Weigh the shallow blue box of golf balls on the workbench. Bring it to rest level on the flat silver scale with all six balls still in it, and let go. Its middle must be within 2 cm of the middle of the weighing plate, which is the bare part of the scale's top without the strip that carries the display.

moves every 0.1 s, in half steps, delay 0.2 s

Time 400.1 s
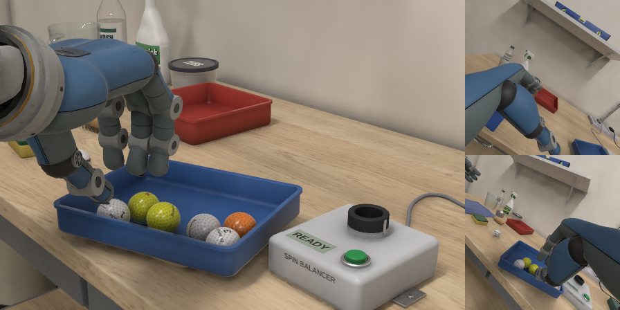C520 R465569430513588545537453580021t527552698i537598700m507598700r478598693e419441422 L378544523589541479473511404154t526517696i537333699m507332700r478331694e306428541

done
